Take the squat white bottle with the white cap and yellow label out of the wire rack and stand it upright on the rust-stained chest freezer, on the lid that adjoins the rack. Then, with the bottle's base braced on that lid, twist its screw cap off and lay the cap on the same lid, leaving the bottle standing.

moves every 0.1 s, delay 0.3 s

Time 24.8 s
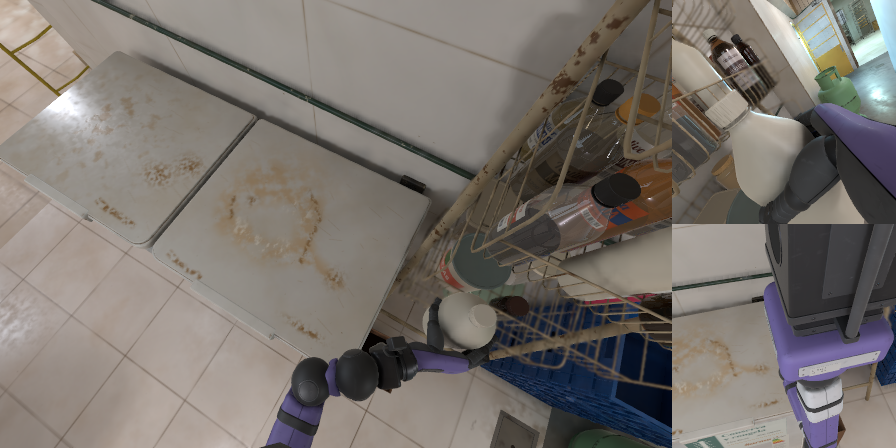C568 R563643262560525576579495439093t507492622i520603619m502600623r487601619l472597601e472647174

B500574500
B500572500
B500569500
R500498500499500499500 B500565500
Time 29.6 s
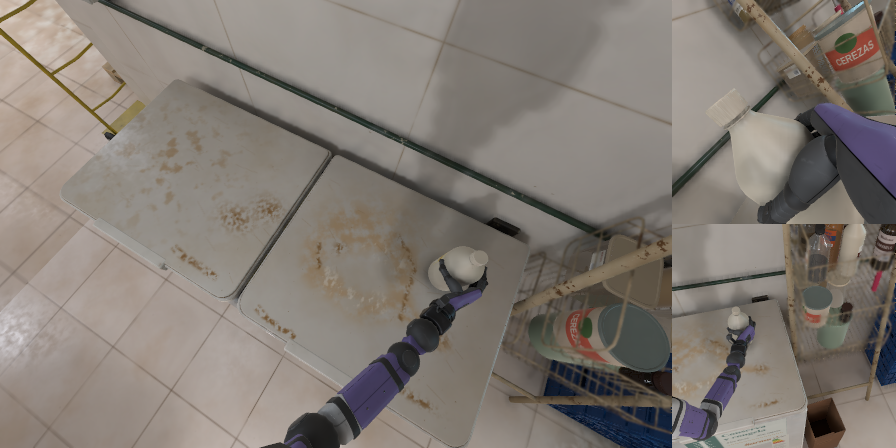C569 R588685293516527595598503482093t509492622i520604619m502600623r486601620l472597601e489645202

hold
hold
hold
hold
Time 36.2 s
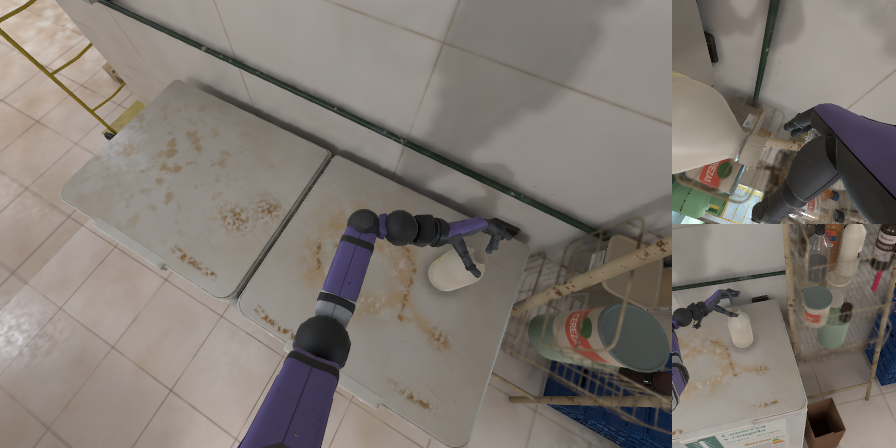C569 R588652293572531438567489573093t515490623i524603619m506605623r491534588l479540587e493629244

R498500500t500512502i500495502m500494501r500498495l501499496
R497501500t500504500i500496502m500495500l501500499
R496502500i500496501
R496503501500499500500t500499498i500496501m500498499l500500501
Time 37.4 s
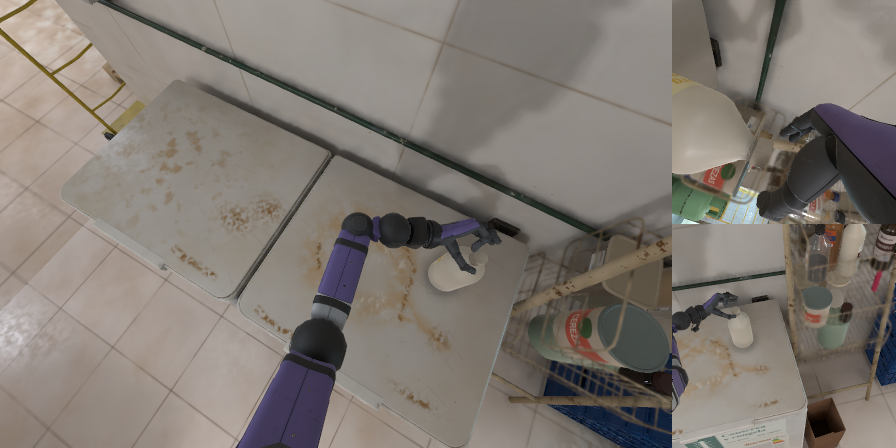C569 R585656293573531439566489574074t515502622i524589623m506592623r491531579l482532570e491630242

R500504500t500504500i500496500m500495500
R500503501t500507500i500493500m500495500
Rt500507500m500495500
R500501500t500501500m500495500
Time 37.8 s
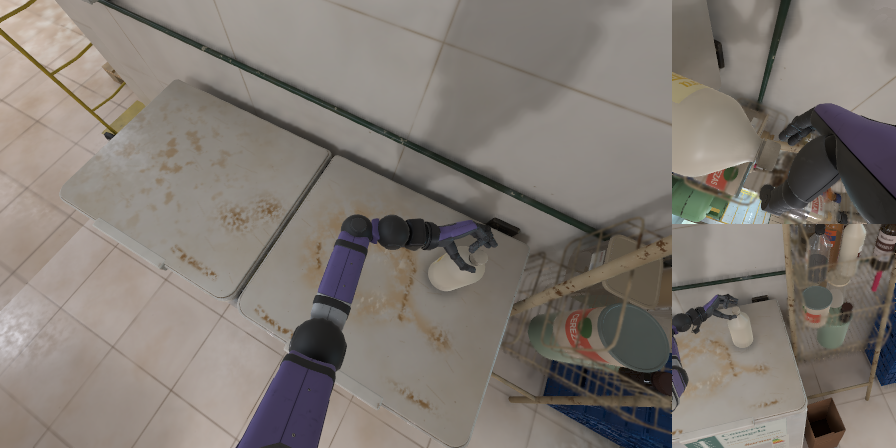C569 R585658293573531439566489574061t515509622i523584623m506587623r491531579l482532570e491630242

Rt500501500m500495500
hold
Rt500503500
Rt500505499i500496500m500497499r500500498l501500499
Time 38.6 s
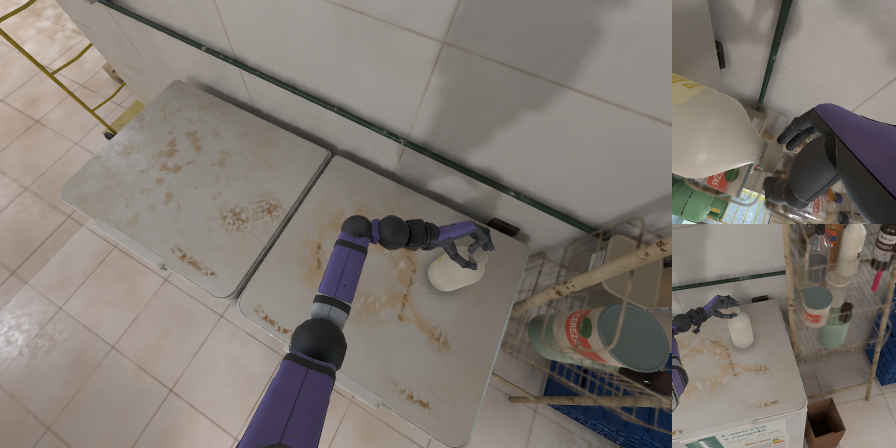C569 R585658293573531439566489574044t515518622i523576623m506577622r491531578l482532570e492630243

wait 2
Rt500501500i500498500m500499500
Rt500505500i500495500m500496500
hold
Ri500495500m500496500
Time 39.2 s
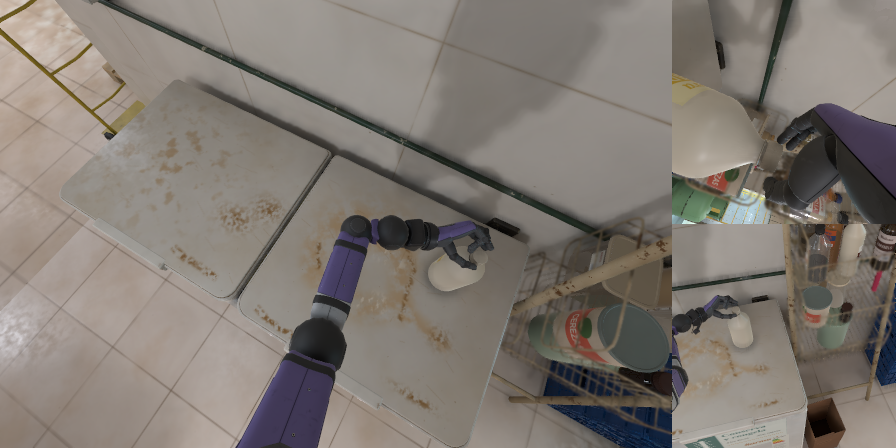C569 R585658293573531439566489574046t515517622i523578623m506578623r491531578l482532570e491630243

Rt500503500i500495500m500496500
Rt500503500i500497500m500496500
Rt500504500i500500499m500496500
Rt500504500i500501500m500496500
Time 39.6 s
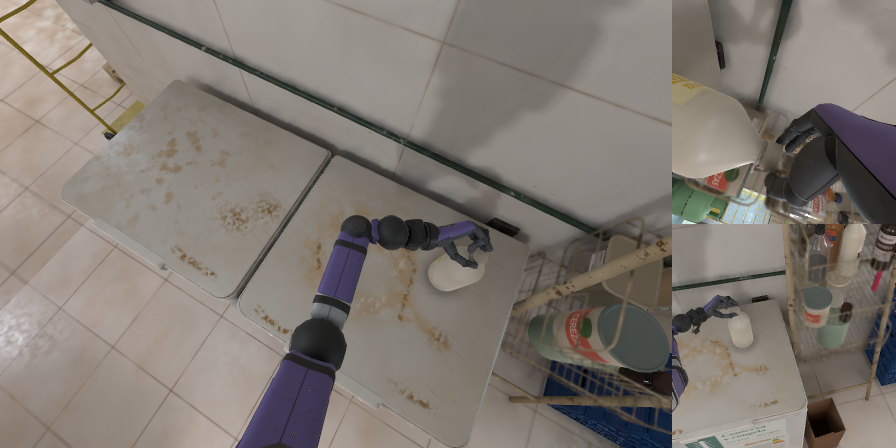C569 R585658293573531439566489574037t515521622i524573623m506573623r491531578l482532570e491630243

Rt500504500m500496500
Rt500499500i500501500m500496500
Rm500496500
Rm500496500
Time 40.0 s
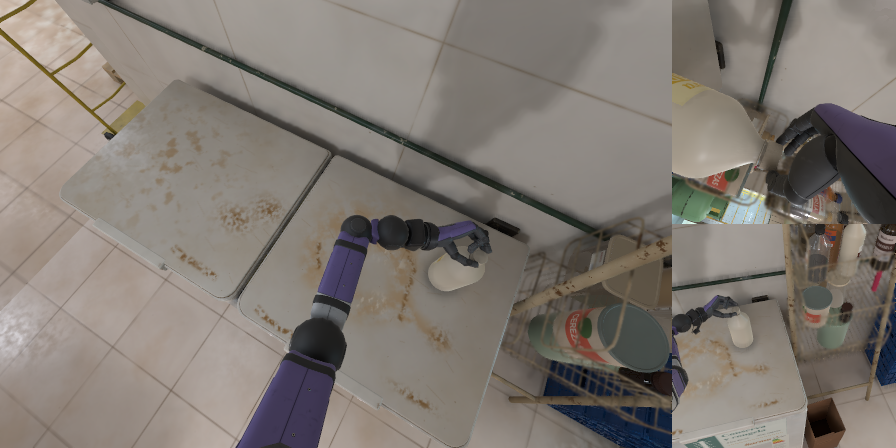C569 R585658293573531439566489574031t515525622i524573623m506568623r491531578l482532570e491630243

Rm500496500
Ri500501500m500496500
Rm500496500
Rm500496500
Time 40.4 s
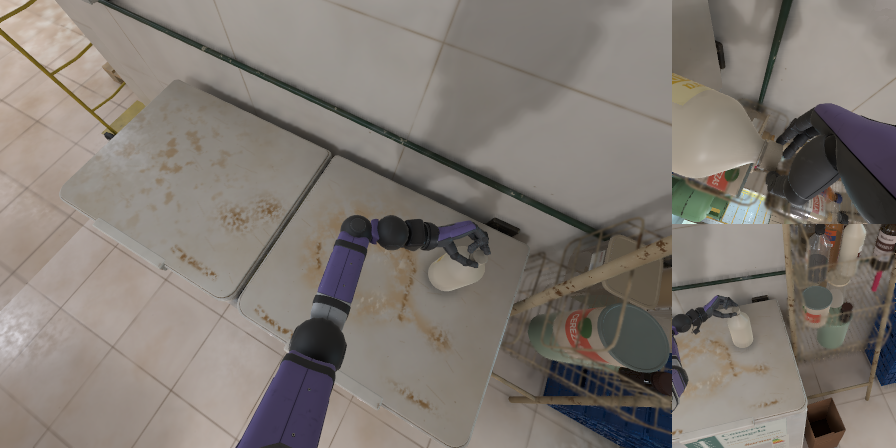C569 R585658293573531439566489574030t515524622i524574623m506562623r491531578l482532570e491630243

Rm500496500
Rm500496500
Rm500496500
Rm500496500
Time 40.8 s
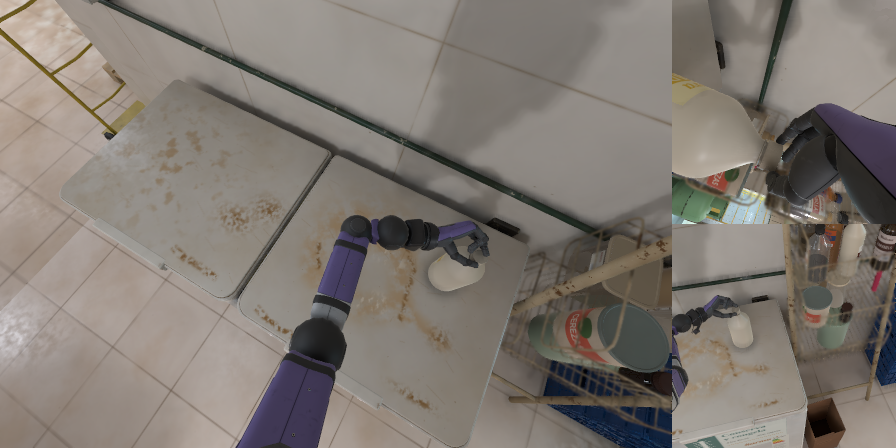C569 R585658293573531439566489574028t515524622i524575623m506558623r491531578l482532570e491630243

Rt500503500i500499500m500500499
Rt500505499i500498500m500500499r500499497l501500499
Rt500505500i500496500m500498500r500500499l500500501
Rt500501500i500496500m500497501
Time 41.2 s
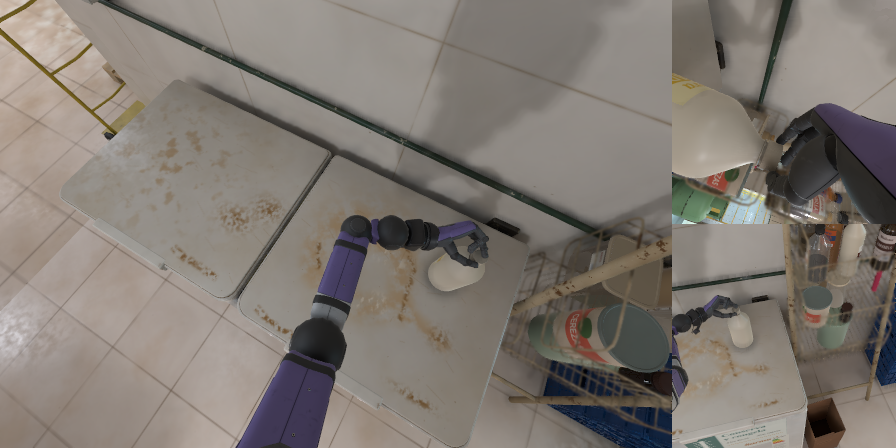C569 R585658293573531439566489574025t515525622i524574623m506554622r491531578l482532570e491630243

Rt500502500i499500500m500502501
Rt500505499m500502500r500499498l501500499
Rt501507499i500498500m500500499r500499496l501500497
R500500500
Ri500497500r500499496l501500497
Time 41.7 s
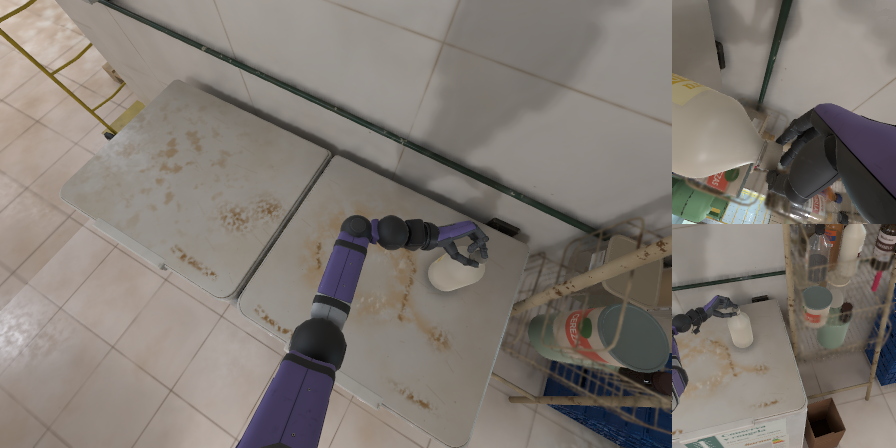C569 R585658293573531439566489574023t515526622i523573623m506554623r491531578l482532570e491630243

Rt500505499r500499496
hold
hold
R500502500
R500503499
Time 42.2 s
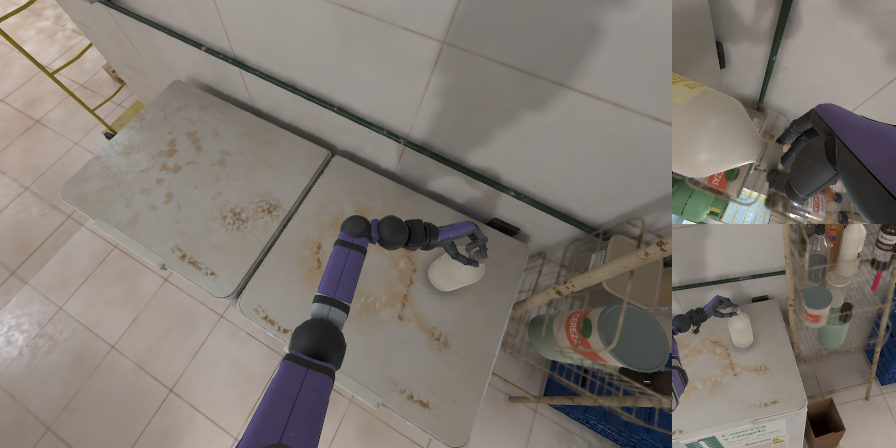C569 R585658293573531439566489574021t515527622i524573623m506552622r491530573l482531565e491630242

R500503499
hold
hold
R500504499t503505499l501500500
R499506499
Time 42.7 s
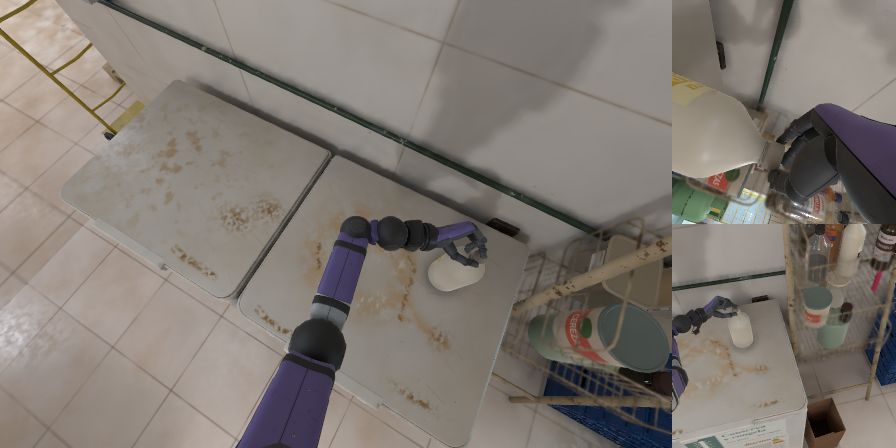C569 R585659293573531439566489574021t513527622i523573623m506552622r491530572l482531565e491630242

hold
R499505498499500501500
hold
hold
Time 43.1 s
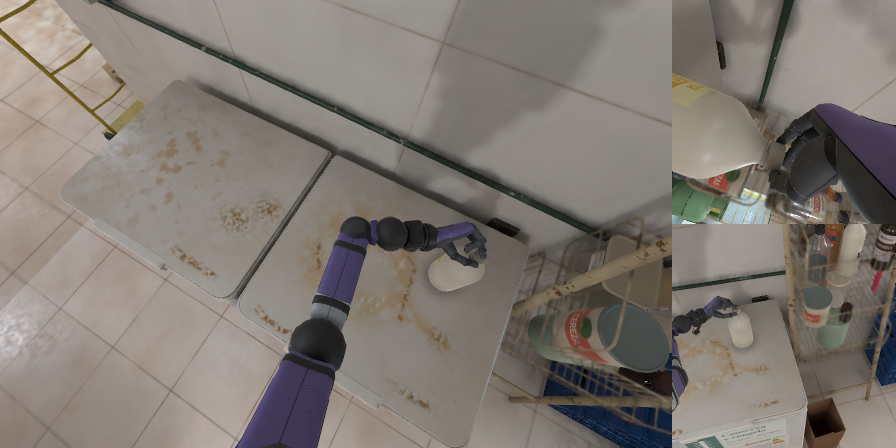C569 R585659293574530439566488574021t513527622i523573623m506552622r491530572l482531565e491630242

R499508497
R498510496
R498511496
hold
hold
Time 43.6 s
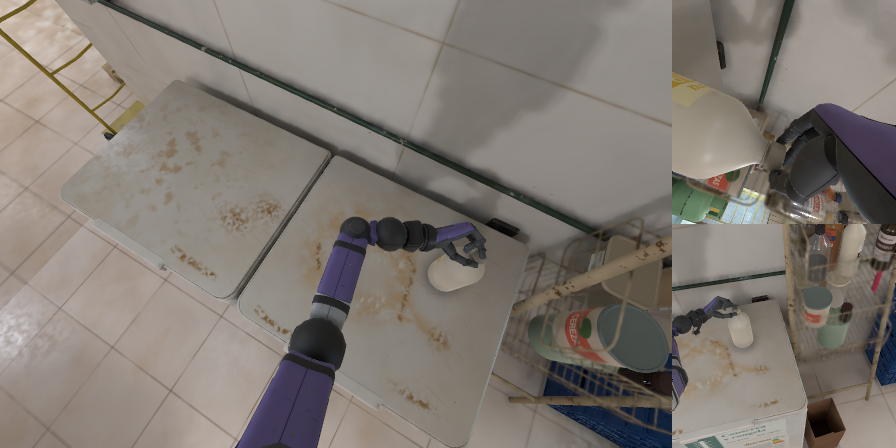C569 R585660293574530439566489574021t513527622i523573623m506552622r491530572l482531565e491630242

R497513494t503507498i500496499m500499500
R496516493t503511497i500494499m500497499r500500497l501500499
Rt504513496i500493499m500496498r500499496l501500496
Rr500499496
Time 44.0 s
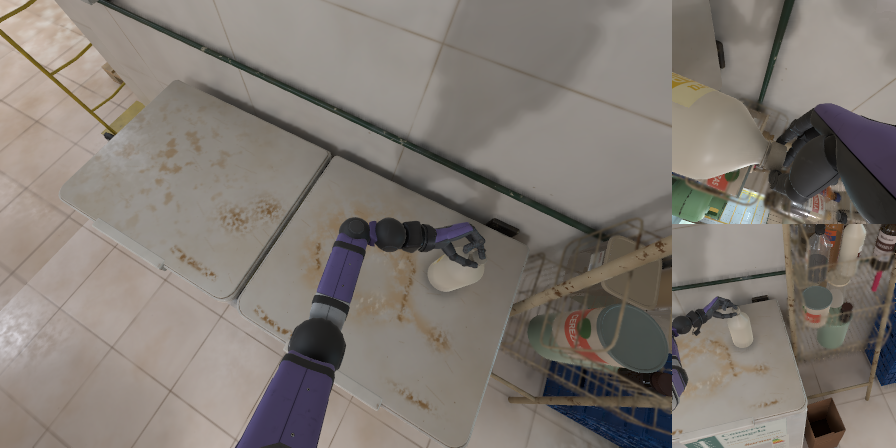C569 R584660293574529439566488574021t513527622i523573623m506552622r491530572l482531565e491630242

Rr500499496l501500496
Rr500500496l501500497
R497515494t505515495i499490498m501493497
R497516493t506526489i499484497m501487494l501500500
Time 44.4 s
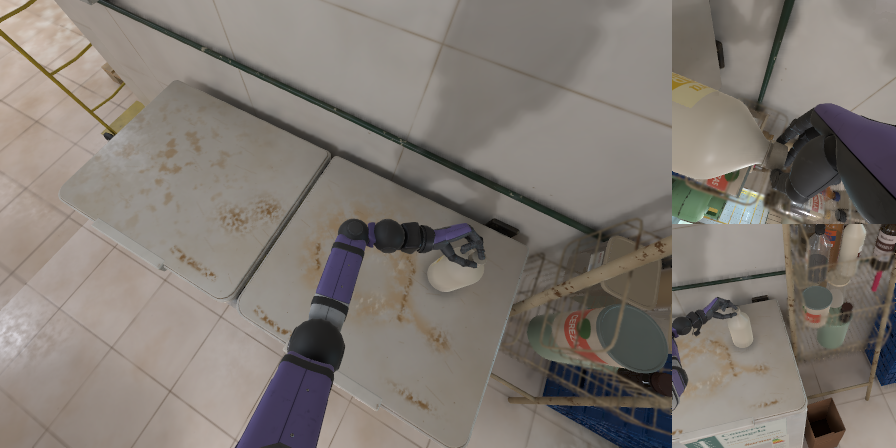C569 R584660293574529440566487574020t512529621i524574623m504553622r492529567l483531559e491631242

R496518492t508535482i498478495m500482490r500501498l501500500
R495520491t508535482r500500497
R494523490l501500499
hold
hold
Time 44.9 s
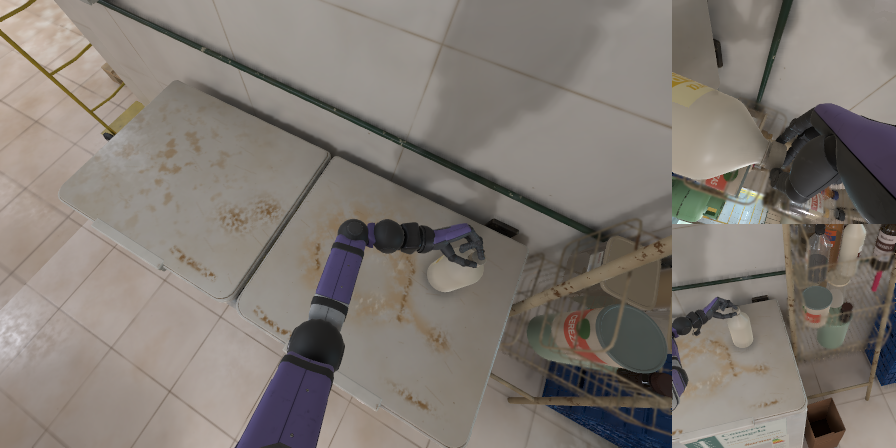C569 R583664293574528439566486574018t512530621i524573623m505554622r492529565l483531558e489635242

hold
R495520490499499506500
R495520490499496505500
R495520490498493505500
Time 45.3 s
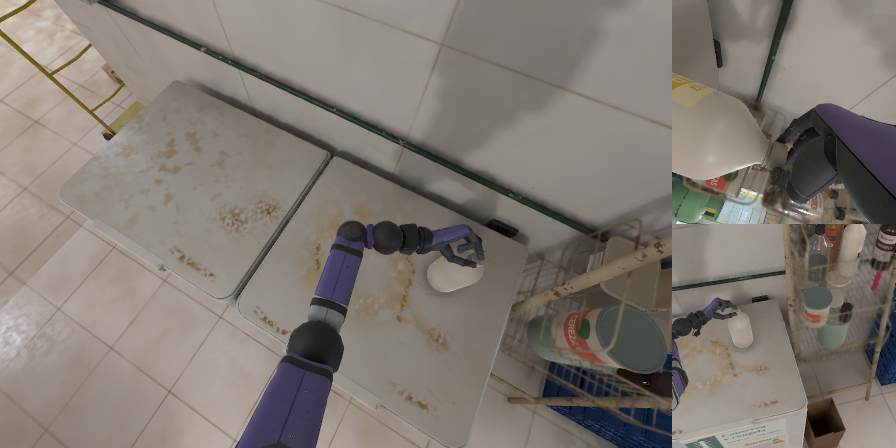C569 R584660293575528440565486575018t512531621i524573623m504554622r492529564l483531557e490631241

R495520490498491504500
R495519490498490504500
R495519490498488504500
R495519490498487505500
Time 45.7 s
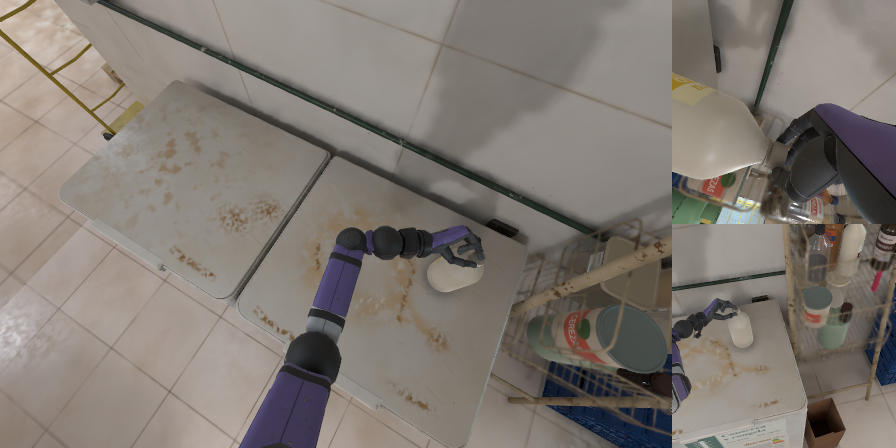C569 R584660293579528445560486579017t512532620i524574623m504554622r492529564l483531557e489634236

R495520491498487504500
R495520491498487504500
R495520491498487504500
R495521491498486504500
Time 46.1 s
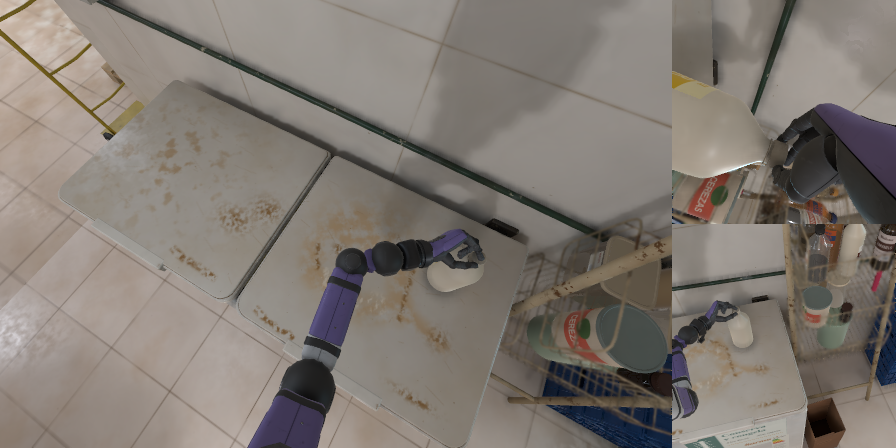C569 R583664292586528458547486587016t513533620i524575623m504554622r492529564l483531557e485644225

R495521492498486504500t506530486
R495522492497487504500
R495522492497487505500
R495522493497488505500
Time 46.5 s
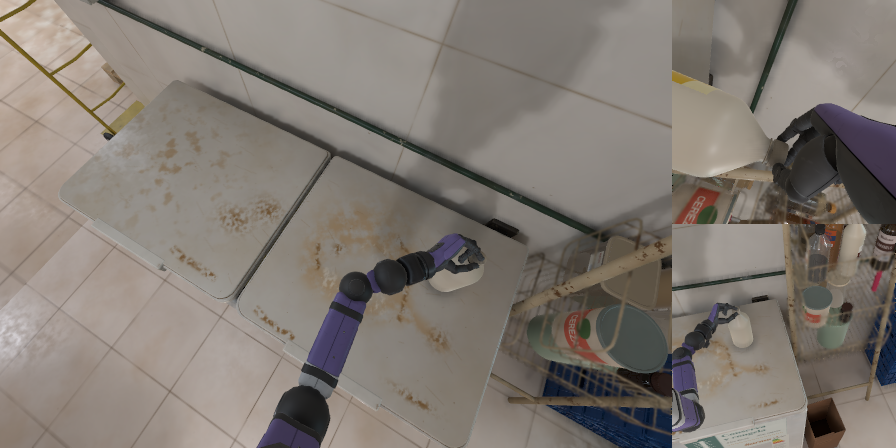C569 R584661291593526474531485594015t513536618i524577623m504554622r492529564l483531557e484644213

R495523493497489504500
R495523495497492504500
hold
hold
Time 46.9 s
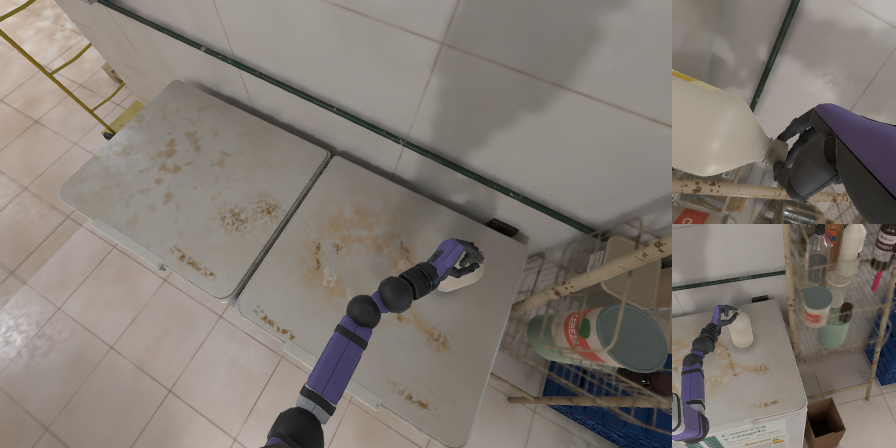C569 R584665291596526487517484597013t514538618i524578623m504554623r492529564l483531557e480649205

hold
R495523496
R495524495
R495524494496497505500
R495525494496494504500
R495525494496491504500
R495525493496489504500
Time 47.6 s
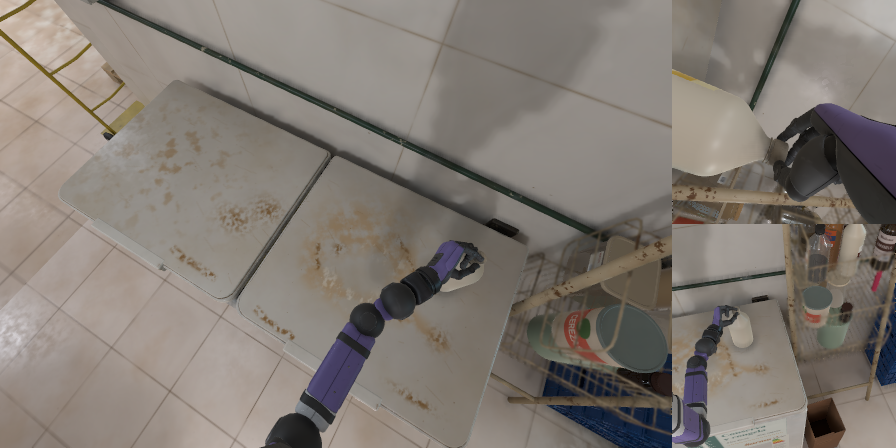C569 R584665291597525491513484598013t514538618i524578623m504554623r492529564l483531557e479650202

R495525493496488505500
R496525493496488505500
R496525494496489505500
R496525494496489504500
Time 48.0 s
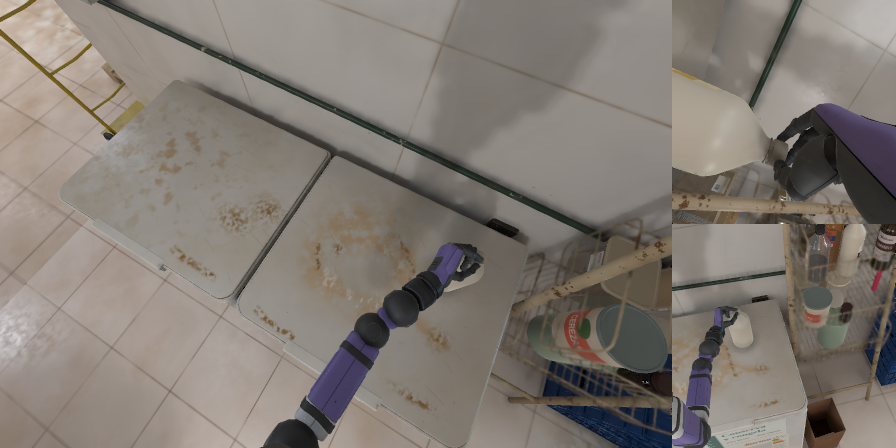C569 R584661290597523500503484599011t514539617i525578623m504552622r492529564l483531557e480646198

R497525494496490504500t505523488
R497524494496489504500
R497524494496489505500
R497524494496489505500
